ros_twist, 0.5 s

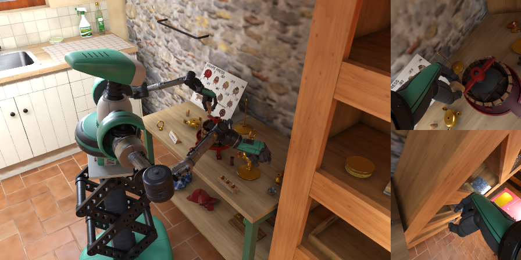R 555 -399 1060, 36 -21 -91, 79 -45 42, 18, tips 15 24 124, 15 70 126, 6 43 74, -10 40 66, -21 39 60. L 557 230 967, 1 -1 -100, -100 -1 -1, 16, tips 14 -30 125, 24 -61 126, 6 -61 125, -10 -43 56, -22 -42 51. Base. Camera -2 -1305 1889, 25 80 -55, 95 -30 -1

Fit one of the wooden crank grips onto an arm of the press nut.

right_twist: {linear: {x: 0.000, y: 0.000, z: 0.000}, angular: {x: 0.00, y: 0.00, z: 0.00}}
right_gripper: {position: 0.018}
right_thumb: {thumb_x: 0.000, thumb_y: 0.000, thumb_z: 0.000}
right_index: {index_x: 0.000, index_y: 0.000, index_z: 0.000}
right_middle: {middle_x: 0.000, middle_y: 0.000, middle_z: 0.000}
right_ring: {ring_x: 0.000, ring_y: 0.000, ring_z: 0.000}
right_little: {little_x: 0.000, little_y: 0.000, little_z: 0.000}
left_twist: {linear: {x: 0.001, y: 0.000, z: -0.028}, angular: {x: 0.00, y: 0.00, z: 0.00}}
left_gripper: {position: 0.001}
left_thumb: {thumb_x: 0.000, thumb_y: 0.000, thumb_z: 0.000}
left_index: {index_x: 0.000, index_y: 0.000, index_z: 0.000}
left_middle: {middle_x: 0.000, middle_y: 0.000, middle_z: 0.000}
left_ring: {ring_x: 0.000, ring_y: 0.000, ring_z: 0.000}
left_little: {little_x: 0.000, little_y: 0.000, little_z: 0.000}
cmd_vel: {linear: {x: 0.000, y: 0.000}, angular: {z: 0.000}}
